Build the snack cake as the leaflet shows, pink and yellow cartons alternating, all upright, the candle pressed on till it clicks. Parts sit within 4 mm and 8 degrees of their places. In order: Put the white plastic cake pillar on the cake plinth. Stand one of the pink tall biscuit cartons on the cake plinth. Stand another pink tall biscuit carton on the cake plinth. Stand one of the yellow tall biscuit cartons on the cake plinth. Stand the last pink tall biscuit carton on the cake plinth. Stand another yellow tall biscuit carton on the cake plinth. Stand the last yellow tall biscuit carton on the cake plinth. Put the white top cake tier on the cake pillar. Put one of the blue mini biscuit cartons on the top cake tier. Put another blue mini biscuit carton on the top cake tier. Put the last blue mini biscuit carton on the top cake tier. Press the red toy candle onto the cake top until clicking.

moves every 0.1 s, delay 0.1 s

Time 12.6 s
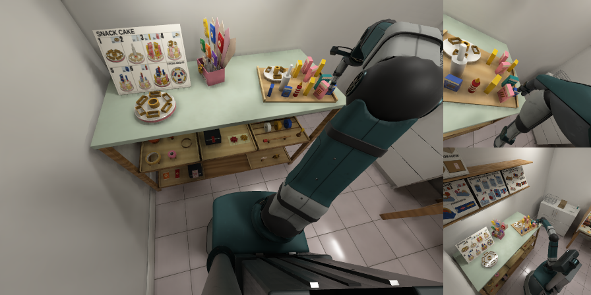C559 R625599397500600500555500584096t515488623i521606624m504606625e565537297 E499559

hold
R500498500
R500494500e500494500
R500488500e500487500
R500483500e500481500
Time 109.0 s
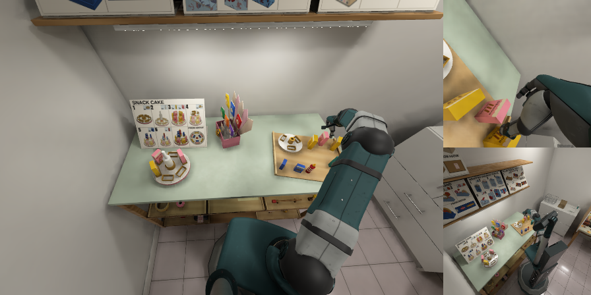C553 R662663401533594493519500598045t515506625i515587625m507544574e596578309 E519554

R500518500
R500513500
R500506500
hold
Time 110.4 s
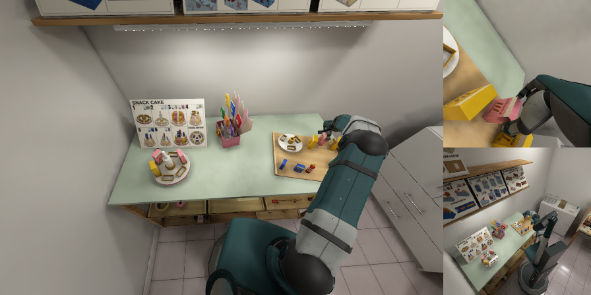C553 R662670400533594493519500598035t515511625i515578625m507544574e597580310 E519554

Rt500504500i500499500
Rt500501500
Rm500500499
R500501500500499499500i500498500
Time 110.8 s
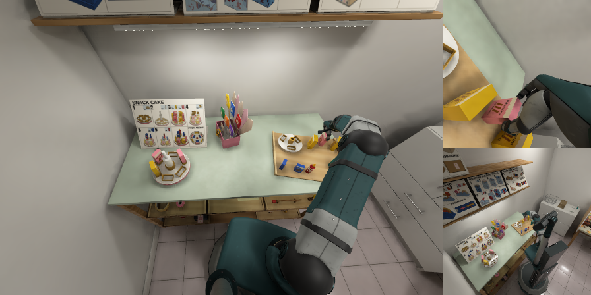C553 R662670400533594493519500598034t515512625i515577625m507544574e597580310 E519554

R499502500500496496500i500497500
R498502499499493493500m500500499
R498501499499490491500i501498500
R498501499499490489500
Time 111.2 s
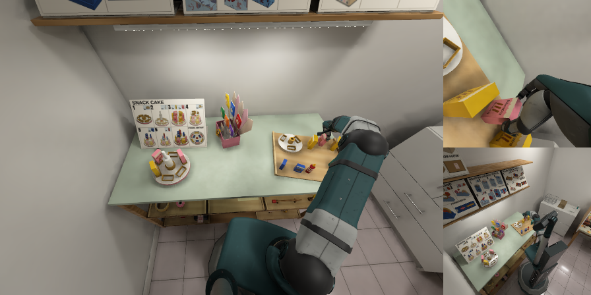C553 R662670400540591495512500599034t515511625i515576625m507544573e596579310 E519554

R498501499499490489500t500502500
R499501499500492490500
R499502500500494493500
R499501500500496495500
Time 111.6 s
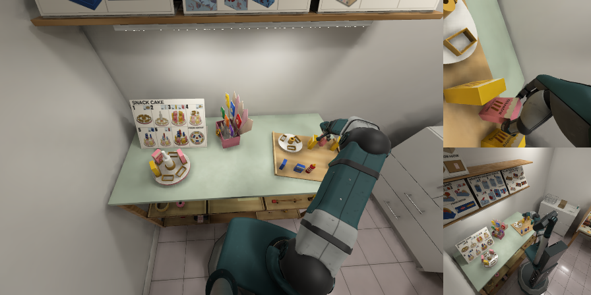C553 R662670400554584501498500600034t515511625i515576626m507544572e595577309 E519554

hold
Rt501502500
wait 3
Rt501506499i500495499m500500499
R500498500t501507499i500493499m500500497
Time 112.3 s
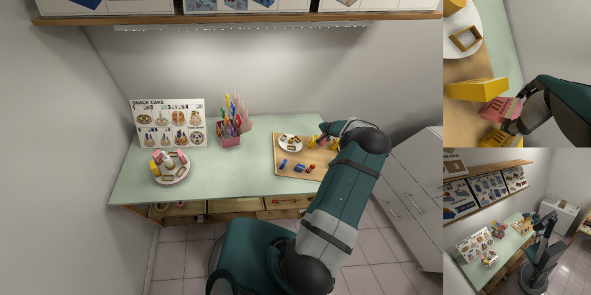C553 R662671400556583503496500600034t515512625i515576625m507544572e595577309 E519554

R500488500t500507499i500493499
R499475499t500507500m500500497
R492462496500499500500i501493499m500500497
R484454493m500500497
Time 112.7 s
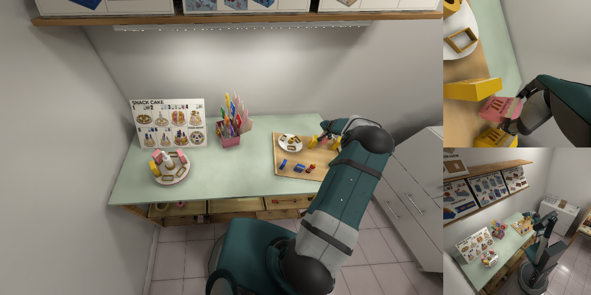C553 R661664400556583503496500600032t516513624i515575625m507544569e593571306 E519554

R480449492500498500500m500500497
R479450491
R479451490499498501500
R480451489499498501500
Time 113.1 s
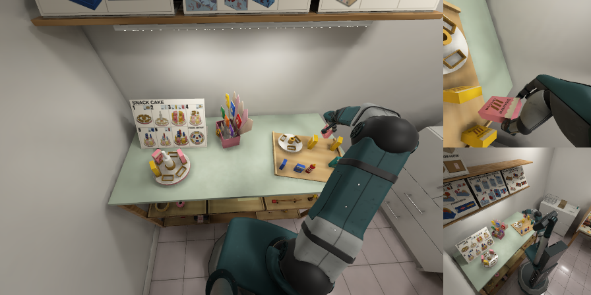C553 R653642397556582505493499600032t516513625i515575625m507544565e585555298 E519554

R480450489
R479451490500498500500
R478451491500498500500
R477451491499498500500
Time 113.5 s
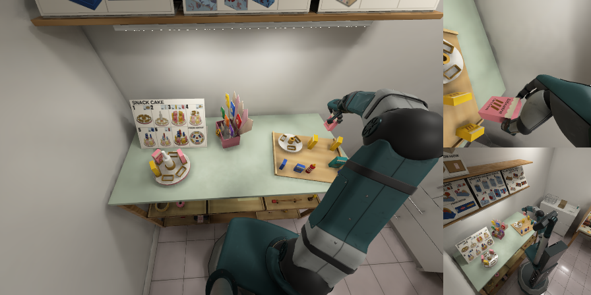C553 R644621392556582506490499599032t516513625i515575625m507544565e577544288 E519554

R474453493499497501500
R470455496500496500500
R466459499500495500500
R462462502499494500500
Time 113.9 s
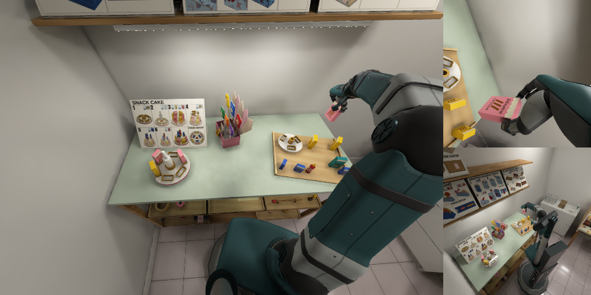C553 R632602390556582509484499599032t516513625i515575625m507544565e569538279 E519554

R459466505499493501500
R456470507500493501500
R453473508500492500500
R451476509500491500500
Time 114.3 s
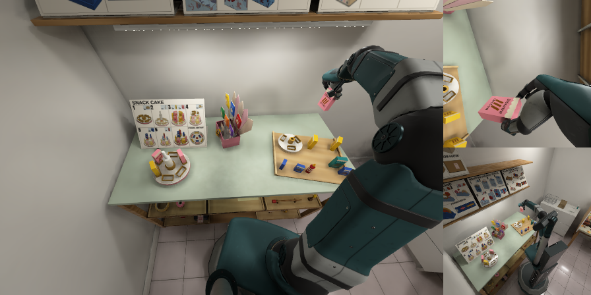C553 R614588392554583515474500597032t516513625i515575625m507544565e563535275 E519554

R449480509500491500500
R448483509500491501500
R447485508500491501500
R447487507500490500500
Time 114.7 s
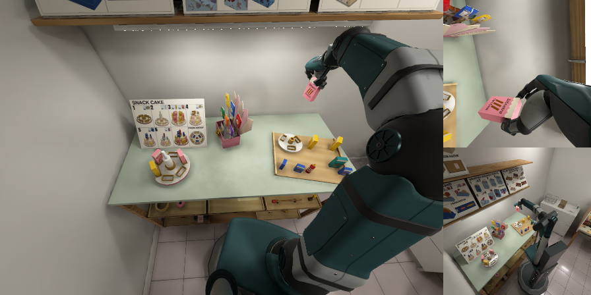C553 R593579396552583522462500592032t516513625i515575625m507544565e558533273 E519554

R446488506500490500500
R445490505500490501500
R444492503500490501500
R444494502500490500500
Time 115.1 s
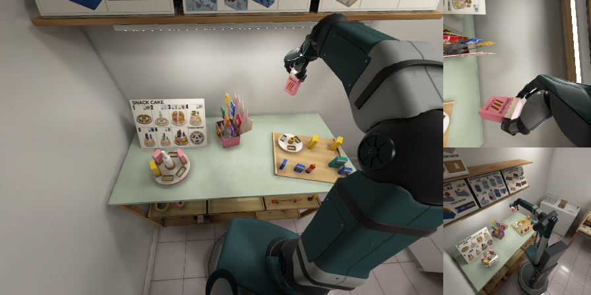C553 R571574398548583529448500586032t516513625i515575625m507544565e554533272 E519554

R444495500500490500500
R444496498500490500500
R444496497500490501500
R444497496500490501500
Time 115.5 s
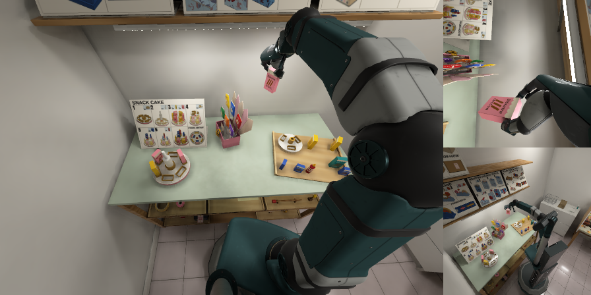C553 R548572398543583536436500577032t516513625i515575625m507544565e550533271 E519554

R444499493500490500500
R444500491500489500500
R444500489500490500500
R445500487500490501500
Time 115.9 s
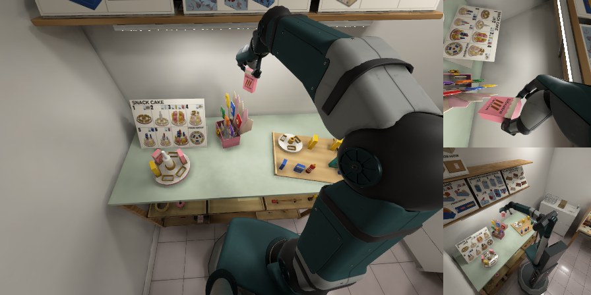C553 R525572396537583542425500566032t516513625i515575625m507544565e546533270 E519554

R446501485500490501500
R446502483500490500500
R447503481500489500500
R447504480500490500500
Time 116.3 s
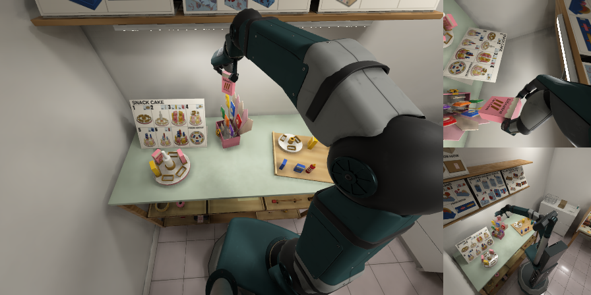C553 R502572390530583547416500554032t516513625i515575625m507544565e543533269 E519554

R448504478500490501500
R449505475500490501500
R451506473500490500500
R452507472500490500500
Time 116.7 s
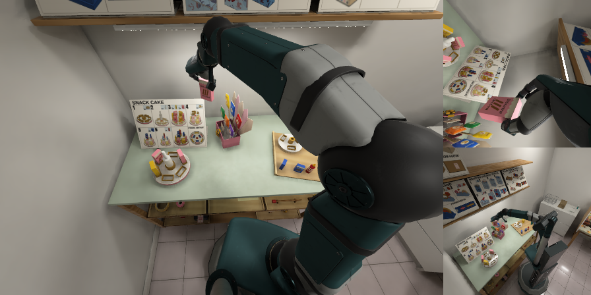C553 R481574381523583551409500541032t516513625i515575625m507544565e539532267 E519554

R453509471500490500500
R454511469500490500500
R456513466500490500500
R458515465500490501500
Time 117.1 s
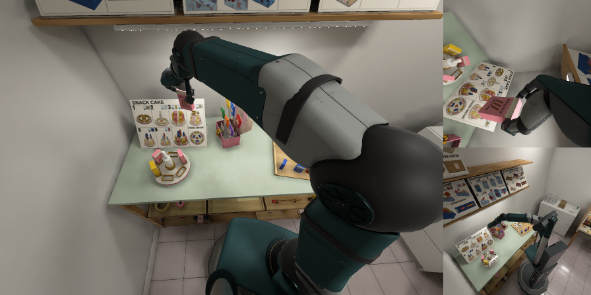C553 R461579369515583554404500527032t516513625i515575625m507544565e536533265 E519554

R460518465499491501500
R462521465499491500500
R465526465500491500500
R468531467500492500500
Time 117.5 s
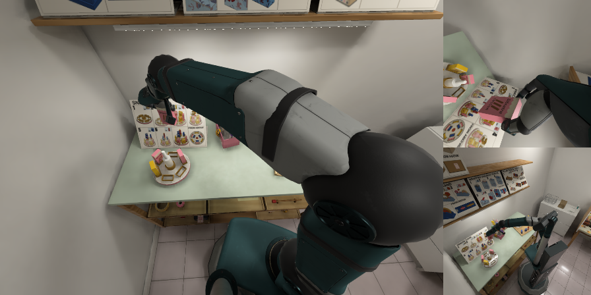C553 R445587355507583555401500513032t516513625i515575625m507544565e533533263 E519554

R473537470500493500500
R479539475500494500500
R488526484
R495509493
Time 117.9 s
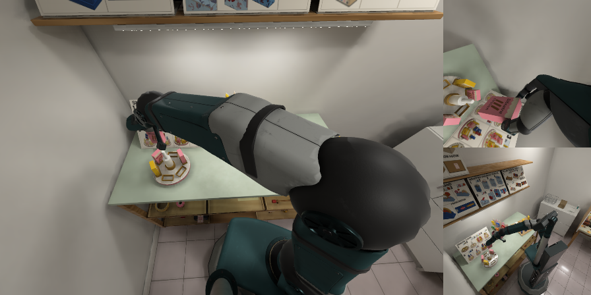C553 R435602344502583556400500503032t516513625i515575625m507544565e530534263 E519554

hold
R500499499500500500500
R499503499
R496521494500499500500
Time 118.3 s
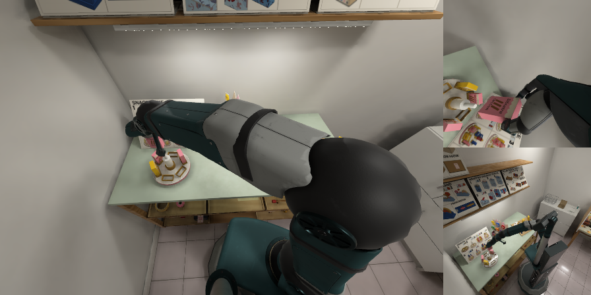C553 R434603343501583556400500503032t516513625i515575625m507544565e530534263 E519554

R492541490500498501500
R490551488500497501500
R490552487500497500500
R492549487500497500500
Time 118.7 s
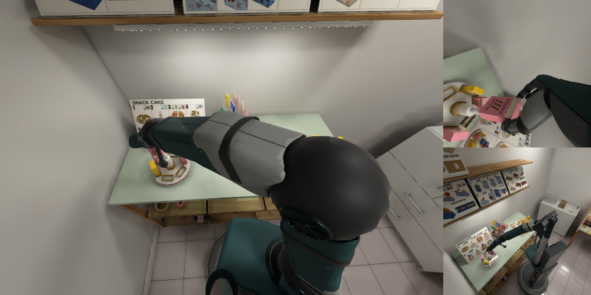C553 R431620339499583556400499500032t516513625i515575625m507544565e523536267 E519554

R493545489500497500500
R495536492
R497525495
R499513497
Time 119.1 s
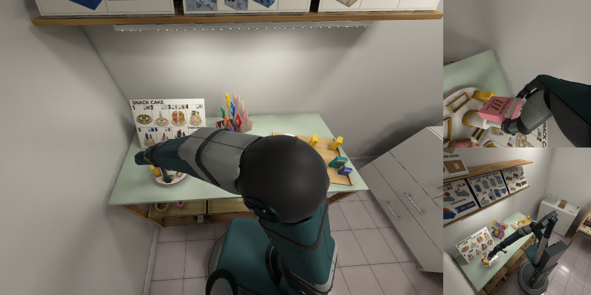C553 R428638335498583556400499497032t516513625i515575625m507544565e517540270 E519554

hold
hold
hold
hold
R500508500
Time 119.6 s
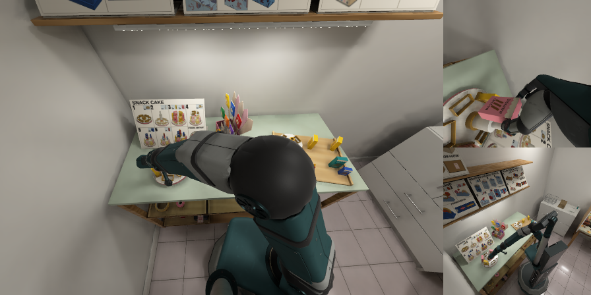C553 R428640335497583556400499497032t516513625i515575625m507544565e516541270 E519554

R501517500500499499500
R501525500
R500530500
R500531500
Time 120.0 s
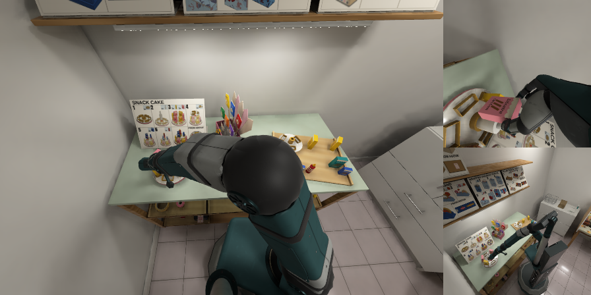C553 R428648335498583556400500496032t516513625i515575625m507544565e512544273 E519554

R500530500
R501525500
R501518499
R500509499
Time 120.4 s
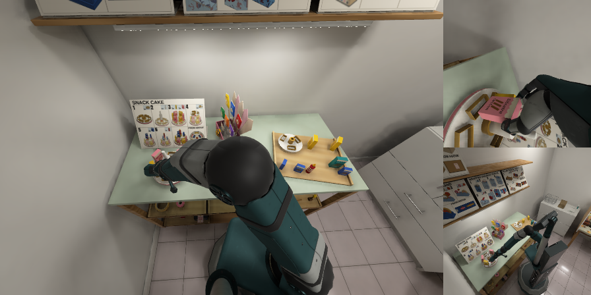C553 R428660335498583556400500496032t516513625i515575625m507544565e507549277 E519554

hold
hold
hold
hold
R501503501500500500500
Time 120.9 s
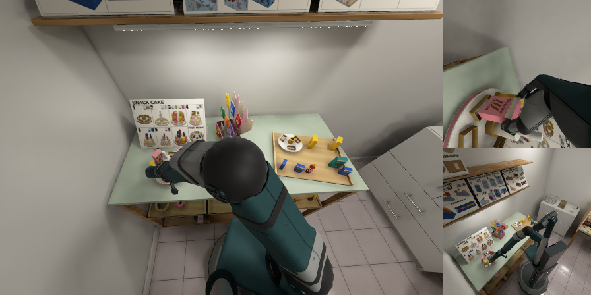C553 R428661335498583556400500496032t516513625i515575625m507544565e506549277 E519554

R501506502
R501508501t499507499m500501499
R501509500
R501509500
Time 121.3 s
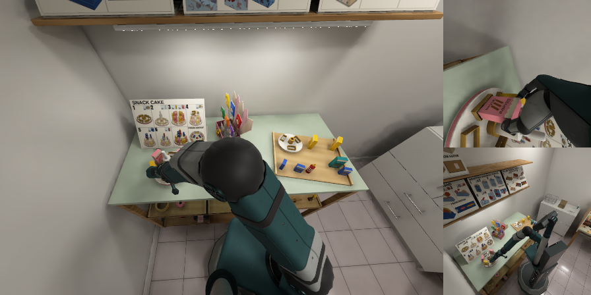C553 R428664335498583556400500496032t515513624i515575625m507545565e505551278 E519554

R500508500
hold
hold
hold
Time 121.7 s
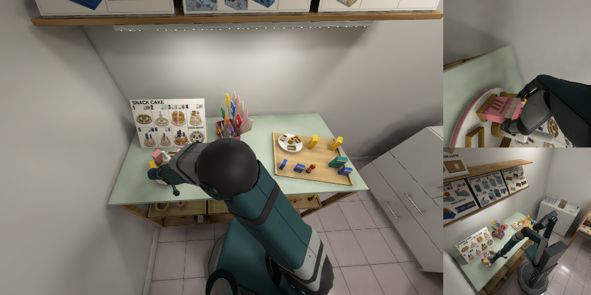C553 R428667335498583556400500496033t515513624i515575625m507545564e504552279 E519554

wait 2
Rt500503500i500496500
R501499500t501500500i500499500
Rt500498500i500502500
R500497500t500496500i500504500
